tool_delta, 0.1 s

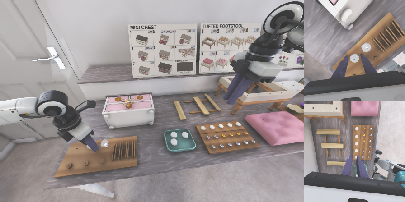R 321 275 317, 0 100 1, -1 1 -100, 17. L -277 456 208, 0 100 0, 87 0 -48, 50. Base. Head 0 42. Camera 488, 0 67 74, 100 0 0

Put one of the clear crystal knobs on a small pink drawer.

L500500500500500500460 B500500500
